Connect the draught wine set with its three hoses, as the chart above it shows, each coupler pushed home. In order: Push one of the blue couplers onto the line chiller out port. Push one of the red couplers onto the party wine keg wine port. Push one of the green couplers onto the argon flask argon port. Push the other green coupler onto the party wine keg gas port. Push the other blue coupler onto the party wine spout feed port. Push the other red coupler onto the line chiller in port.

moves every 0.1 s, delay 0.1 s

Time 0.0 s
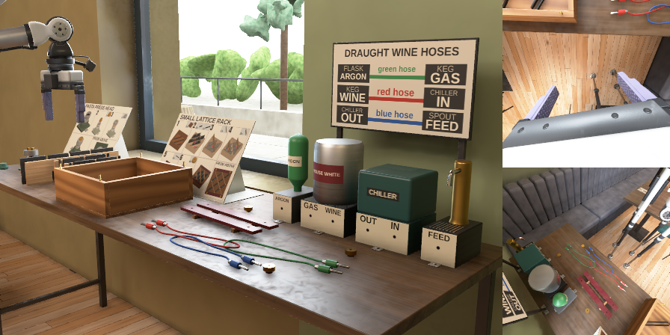C510 R377531603500600500586500449110e301493558

hold
B502498497
B508491490
B517482481
B524474472
B530467465
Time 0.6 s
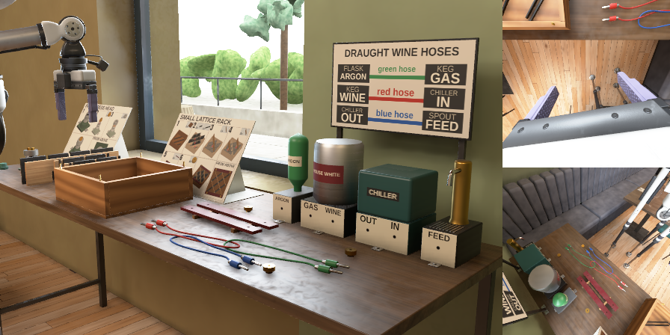C510 R389531603500600500584500446110e309493560

B533463461
B534462459
B533463460
B531465463
B526471468
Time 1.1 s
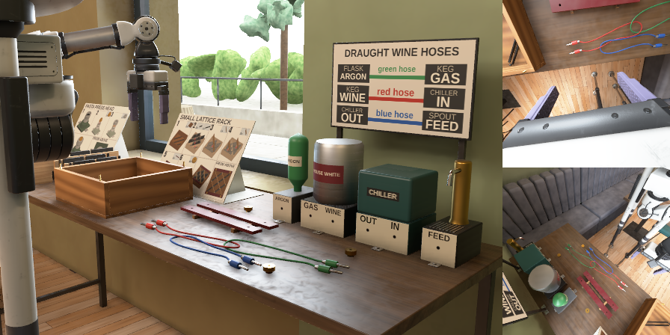C510 R443531596499600500575501433110e359493567

B520478476
B512487485
B505495494
hold
hold
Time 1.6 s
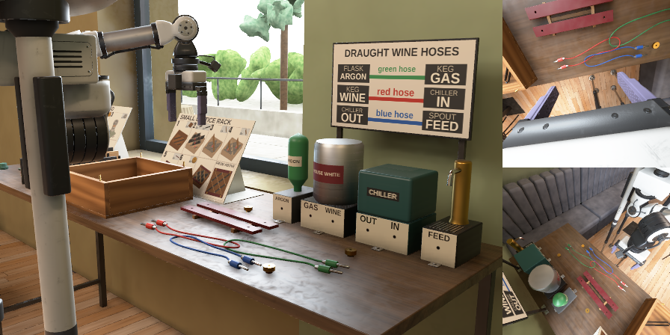C510 R458531592499600500571501430110e374493567

hold
hold
hold
hold
R508495494502504497460
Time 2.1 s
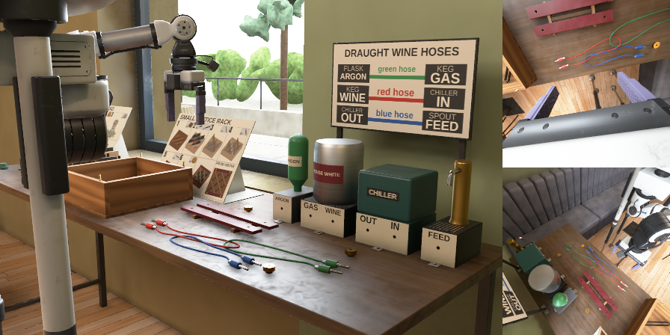C510 R458531592500600500571500430110e374493567

R517490488505508494460
R526484482507511491460
R532481478508514489500
R536479476509516488460
R537478475509517486460e508501505
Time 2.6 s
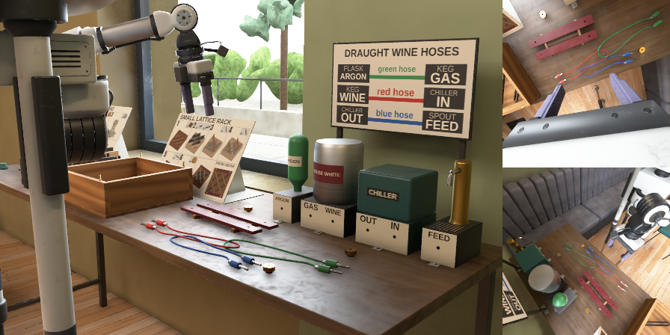C510 R473523582517598511554500416070e376494569

R535478476507516486461
R531481478505514488500
R524486483504511490500
R517490488503508492500
R509494494
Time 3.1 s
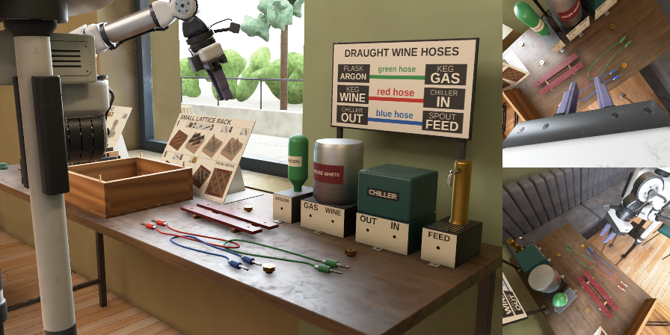C510 R487514572539591514534500406031e380495571

hold
hold
hold
R500500500500501500500
hold
R501501498499500499500
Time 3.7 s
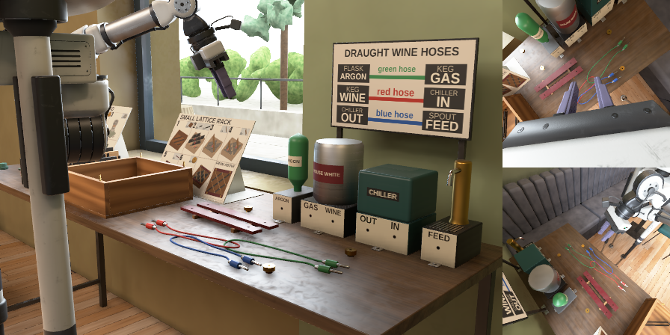C510 R488513571541590514531500405031e381496572

R503503494496499499500e499499499
R506505489493498499500e501497499
R509507483490497498500e502498500
R513509476486495497500e503498501
R515510470481493497500e504499502
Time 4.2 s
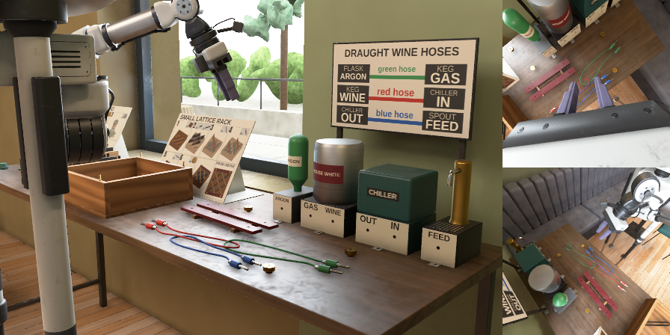C510 R491516565543590504534488407031e382495572

R516511465477492497500e505499502
R517510460473490498500e505499502
R519508456469487499500e507498502
R519506453465484501500e508500503
R520503453461481504500e508499503
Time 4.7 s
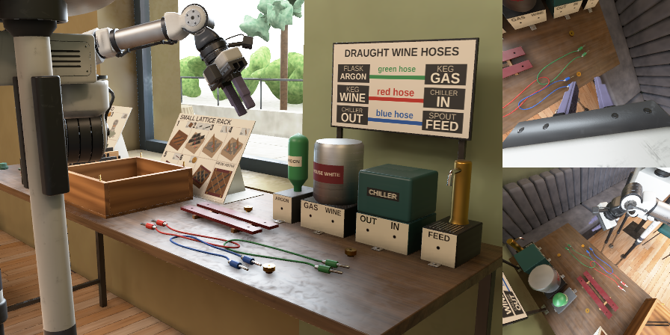C510 R501521545549582471551446432031e385494573

R520499454458479507500e509497502
R522495457455476511500e509498503
R524493463451472515500e510499503
R526493472449469519500e509498503
R528495482447467523500e509498503
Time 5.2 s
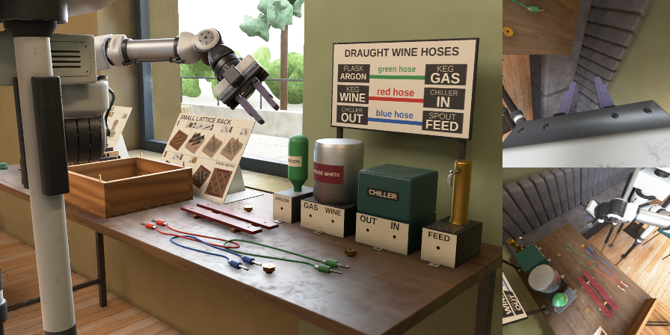C510 R512520524556557440574434506031e389492574

R530499493445465526500e510498502
R531507505444463529500e510498502
R530517515445461532500
R527528524446460533500
R521541531447458534500
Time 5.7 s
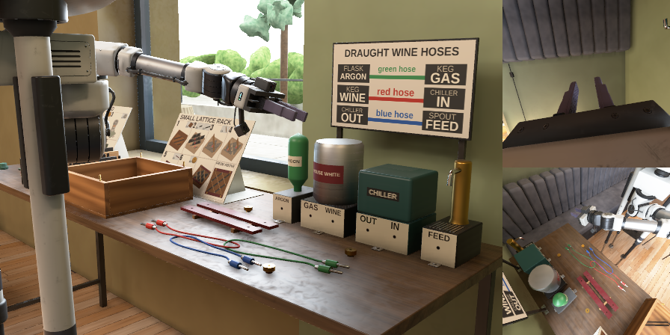C510 R529524523580528447544534583031e397490576

R511554535449457535500
R499565536453455536500
R486572536457454536500e512497500
R477569534464456533500e507503503
R475556531473463527500e502510505
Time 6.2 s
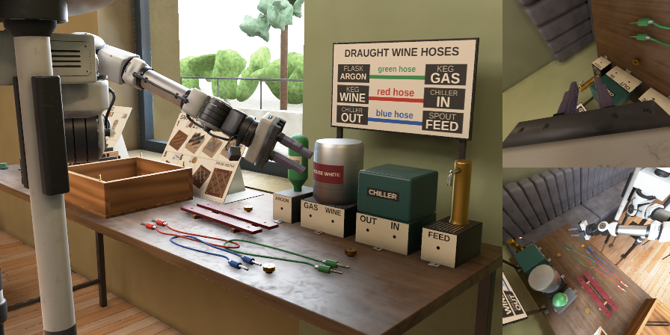C510 R531552540586548482457586527031e401490577

R477541528480472521500e497515506
R479532523483478518500e494519506
R478529515484483517500e493521506
R478527507484486516500e494520505
R477524500484489516500e494520505
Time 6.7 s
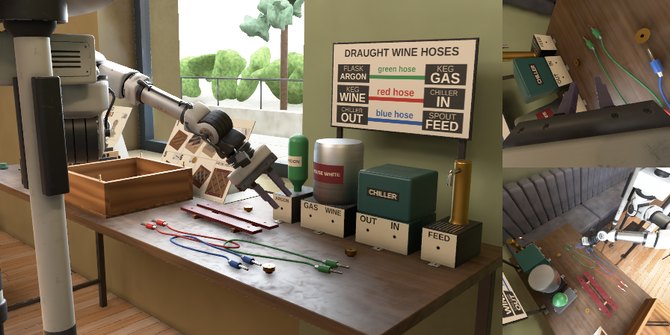C510 R519575554565576497429560464031e399499580

R478520495484491515500e494520504
R479516491484493514500e495518503
R481513489485495512500e497516502
R483510487486496510500e495516502
R485507487487497509500
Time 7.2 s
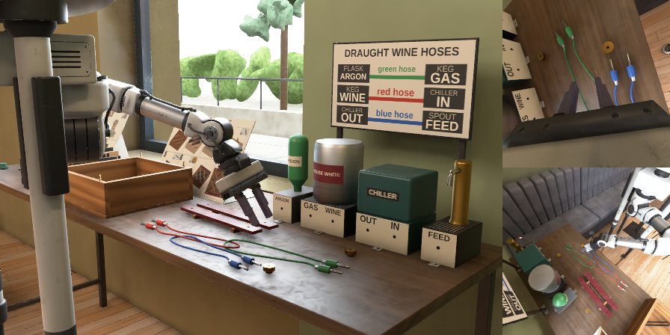C510 R507585551545587481425526439031e396509582

R488504488489499508500
R490502489491500506500
R493501491493500505500
R495501494494499503500
R497501496497500502500
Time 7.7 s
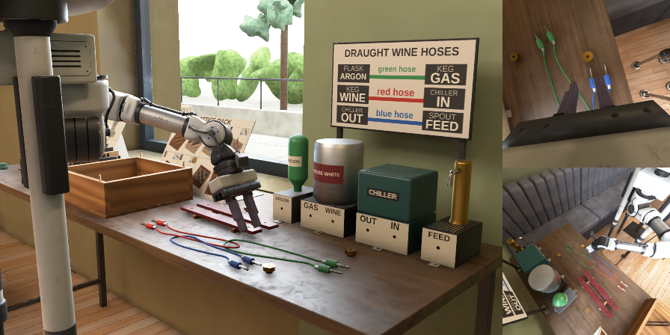C510 R501587545535587465425503434031e394516582

R498500499499500501500
hold
hold
hold
R500511500
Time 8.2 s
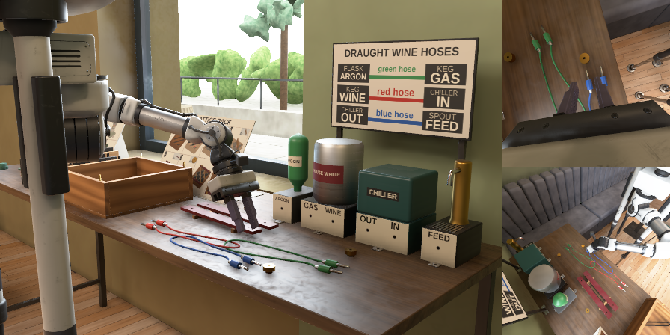C510 R500587544533587463425500433031e394517582

R500521500500499500500e501508502
R499527501e502509502
R499529501500499500500e502512502
R499527500500499500500e502512502
R500522500
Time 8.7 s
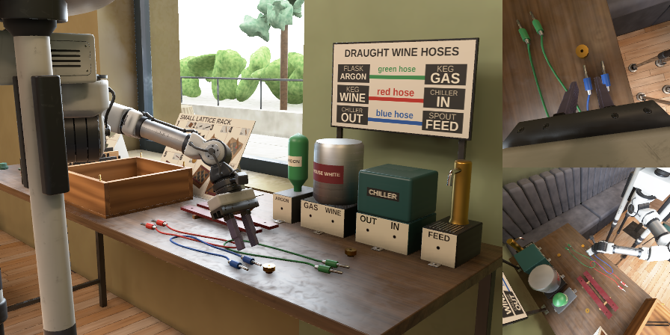C510 R500600544534586463426500432031e395521583

R500515501
R500510500
hold
hold
hold
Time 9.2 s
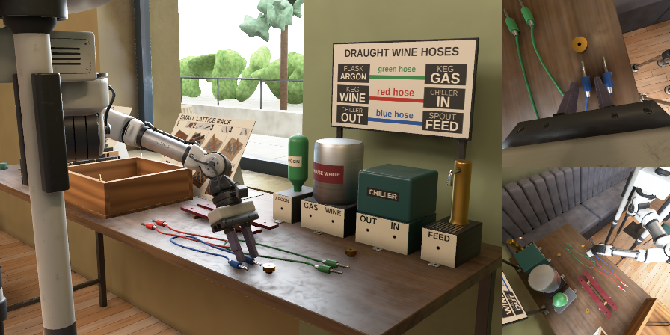C510 R500606545534587463427500432031e396525584

hold
R500500500500500500469
hold
hold
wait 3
R500498501
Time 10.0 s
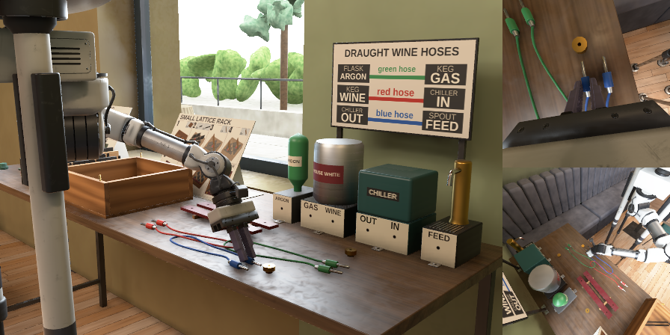C510 R500606545534587463427500432015e396525584

R500487502
R501474505
R503461512e493480498
R506453520e496478497
R508449528e497480497
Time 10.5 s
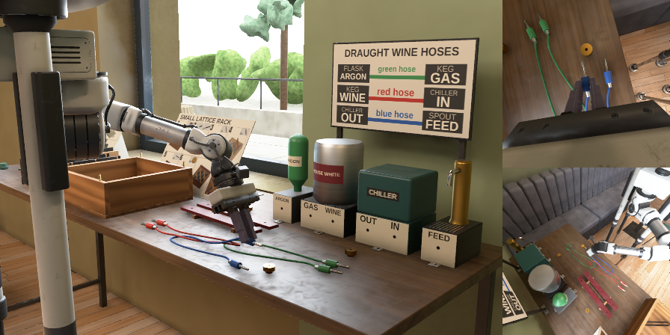C510 R501592548534587464427500432015e394520583

R510448532e499485498
R513447533500498500500e504483499
R518449530500494500500e511481500
R528452522500487500500e518473499
R539458513500480500500e525466498
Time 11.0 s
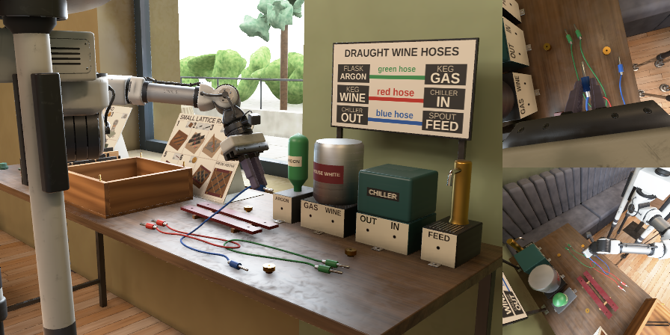C510 R508564564536586465431500427015e395510582

R547469500500472500500e532463496
R551481490501467500500e537469496
R551493484501466500500e542482498
R549502482501466500500e547494500
R544513484501466499500e549504501
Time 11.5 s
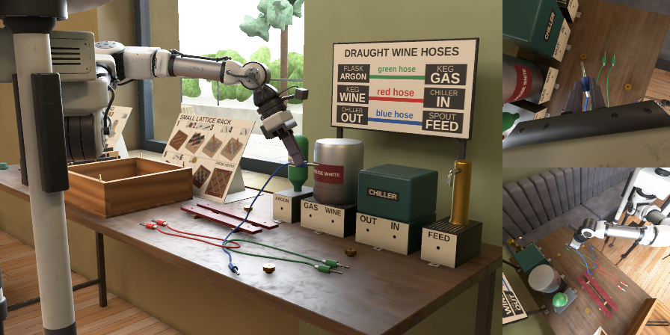C510 R534552561548587489479500402015e414494581

R538522487501465499500e551512500
R531536492500465499500e551512497
R524548496500466500500e550510493
R515557501501469500500e545517493
R508562504501471500500e541527494
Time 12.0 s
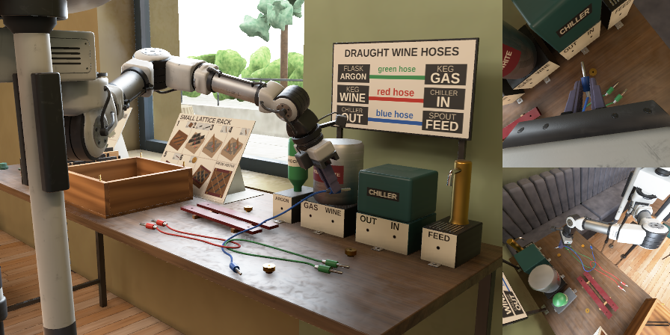C510 R551569556545587520541499409015e441498579

R507559508501475500500e535531495
R509551510501481500500e528529495
R511537512500489500500
R513524513500495500500
R511514511
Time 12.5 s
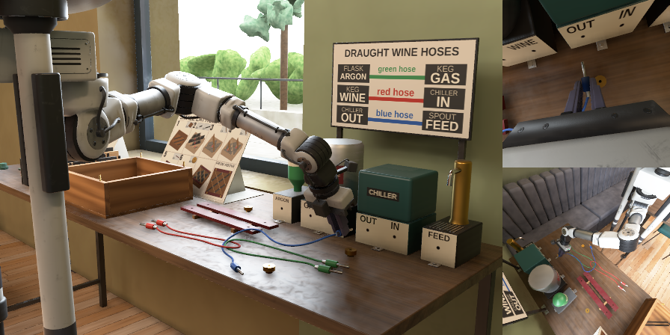C510 R557595562536587535570500429015e458512576

R507508508
R503503504
R501501501
hold
hold
R509498501
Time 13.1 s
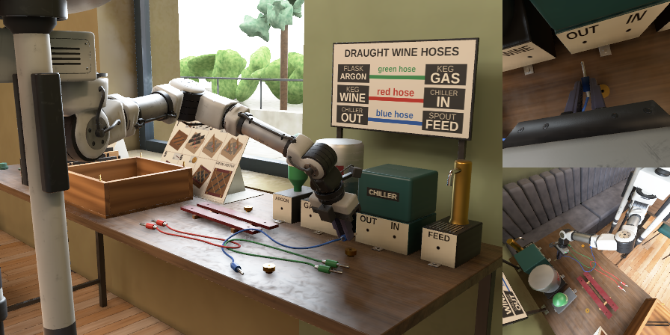C510 R560598564536587535570500429015e460516576

R517497503500499500500
R518498506e513502493
R514499509e511500494
R511499510500500500500
R509500509
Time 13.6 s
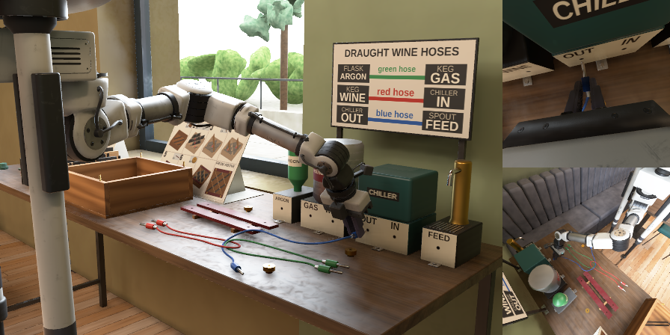C510 R568597568535587535571500430015e466517573

R510501509
R511501511
R510500511
R512500512
R509501509
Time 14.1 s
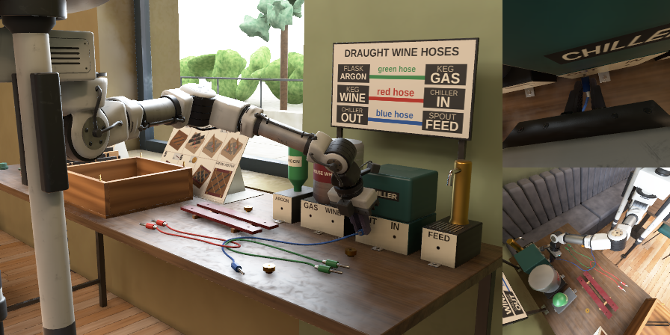C510 R573597573535587535571500430015e468520571

R508500508
hold
R507501508
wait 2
R504501504
R501501501e498496501
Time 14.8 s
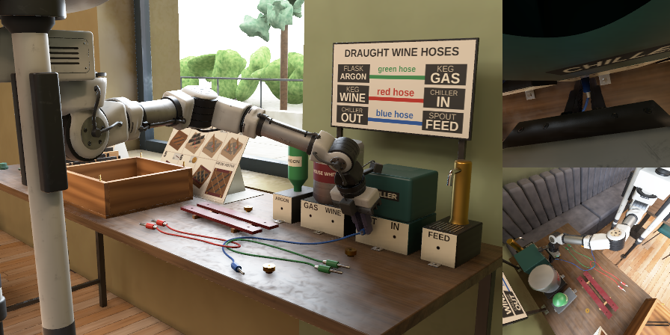C510 R573597573533588534571500430015e469521571

R499500500
R499501499
R499501499
hold
hold
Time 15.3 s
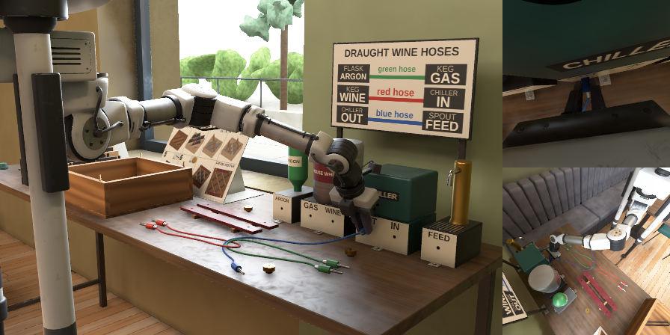C510 R573597573535587535571500430015e468519571

R499501500500500500516
R500501500
hold
hold
hold
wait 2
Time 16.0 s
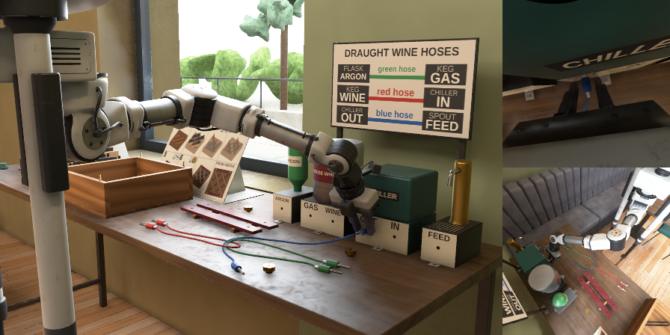C510 R573597573535587535571500430031e468520571

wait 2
R494490495
R485479490500499500500
R473470489500495500500e481475508
R462470491500491500500e476471509
R451478500500486500500e471474510
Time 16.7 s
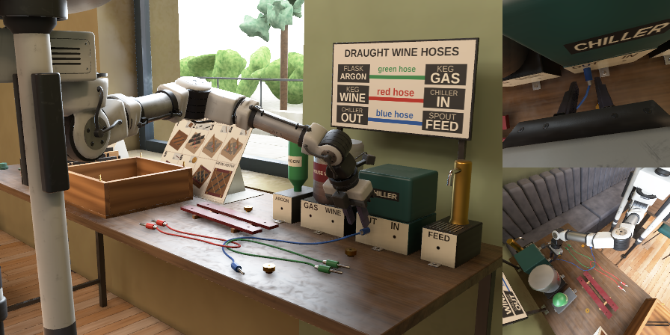C510 R565587569534586537574500433031e461510575

R444489510500481501500e467480511
R441497517500478501500e466487511
R441500520500477500500e466490510
R440501521500476500500e465491509
R440501520499476501500e466491507
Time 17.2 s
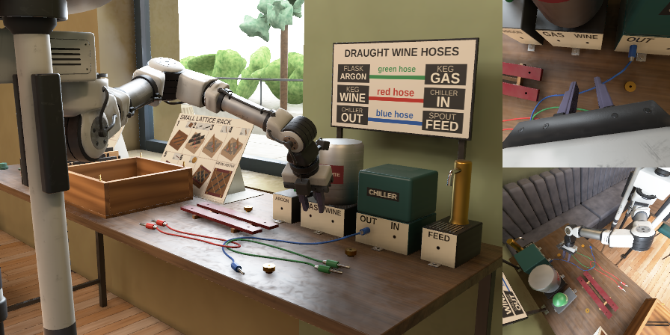C510 R538583575521586546592499460031e446504579

R440501520499477501500e464492506
R440501521500477501500e464492504
R440501521500476501500e463494503
R441501520500477501500e462498502
R441500520500477500500e454511504
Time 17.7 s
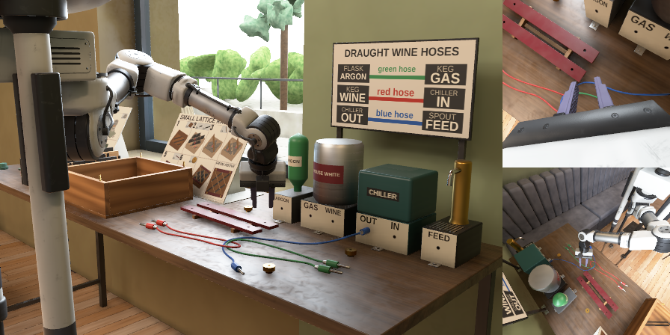C510 R505584586499587550600500502031e426499582

R441500520500477500500
R441501520500477501500
R441501519500477501500e460497493
R441501519500477501500e460496491
R442501520500477501500e461496489
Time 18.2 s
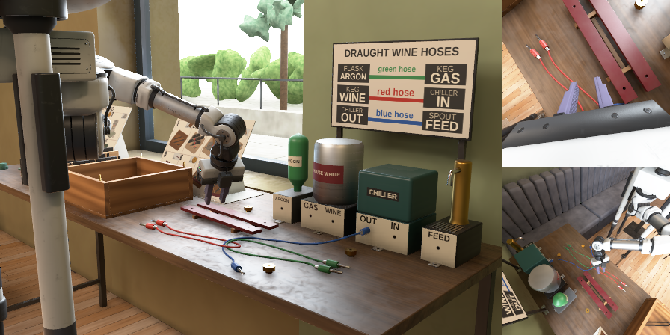C510 R473584596479587545590500544031e402502582

R442504520500477500500e463499488
R443506519500478500500e464501487
R448511516500480501500e470504489
R455516513500483501500e476506491
R467517510500488500500
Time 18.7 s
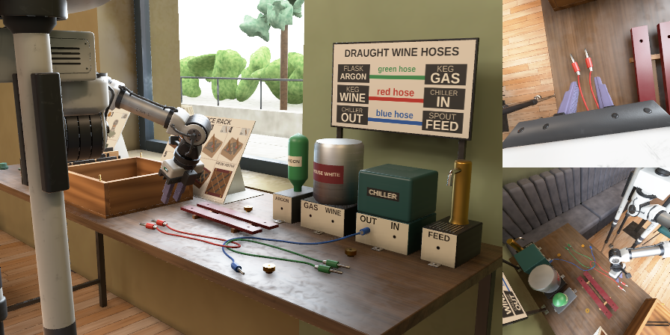C510 R442587607462587532565500576031e382502575

R478516507500492500500
R489511503
R496505501501499501500
hold
R500500500500500500500
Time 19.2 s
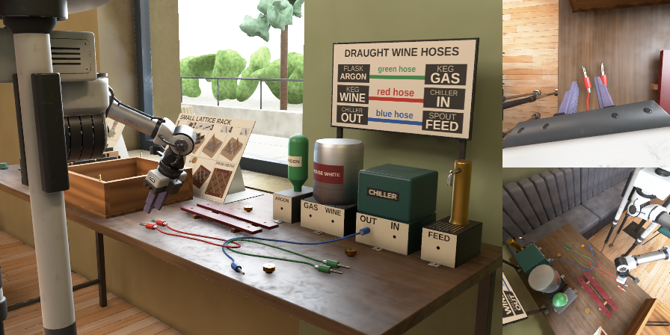C510 R431594610458586527554500584031e377505574

hold
hold
R500511500500499500500
R499521499500498500500
R499525499
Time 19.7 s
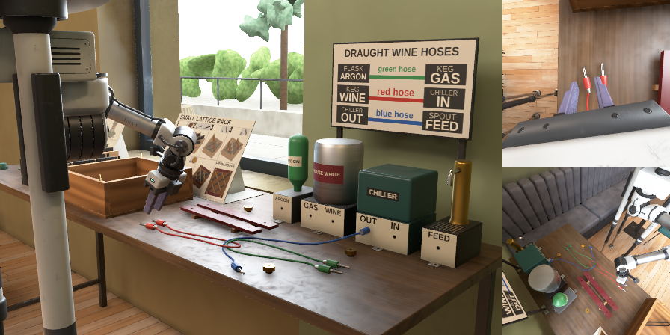C510 R431597610458587526553500585031e377509575

R499522499e503511504
R499516499
R500509500
R500505500
hold
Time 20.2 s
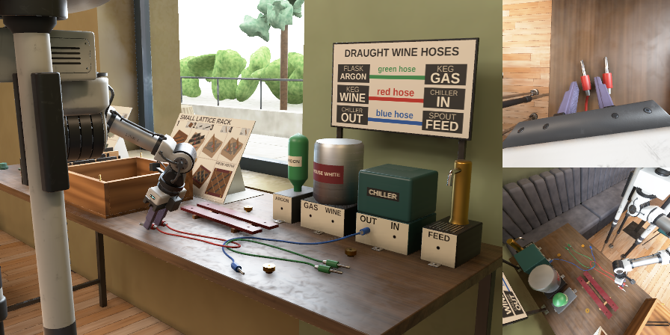C510 R431605610457586526552500585031e378513576

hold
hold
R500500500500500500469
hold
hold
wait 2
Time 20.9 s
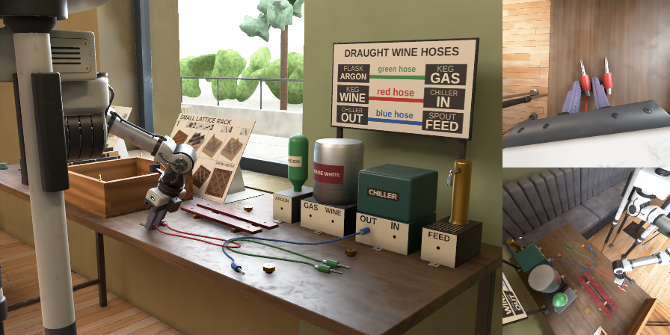C510 R431606610457587526552500585015e378513576

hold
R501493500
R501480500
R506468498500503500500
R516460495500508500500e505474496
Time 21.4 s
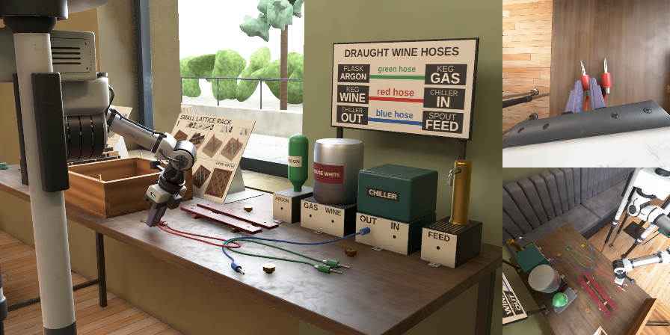C510 R431602610457587526553500585014e378511575

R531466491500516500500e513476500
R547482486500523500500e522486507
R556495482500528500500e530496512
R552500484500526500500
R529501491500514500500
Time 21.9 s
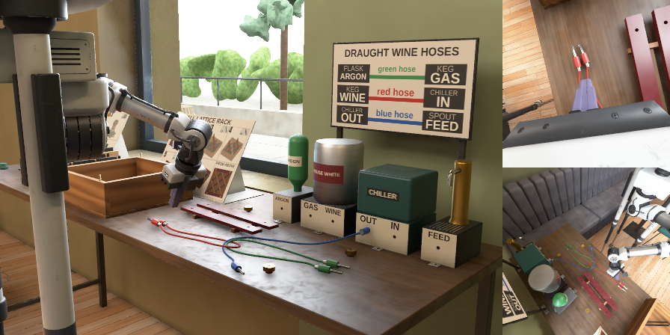C510 R450589604469587539578500563000e386502577

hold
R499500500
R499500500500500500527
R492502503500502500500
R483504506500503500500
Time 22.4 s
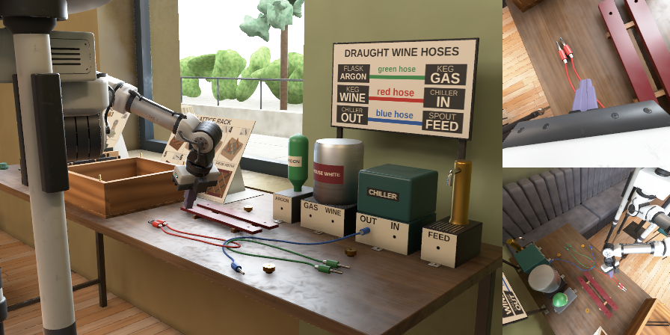C510 R458589601474586543585500553000e390503579

R472506510500504500500
R467507511500506500500e467496484
R468507511500506499500e468495482
R473506509500504499500e476497485
R480504507500503500500
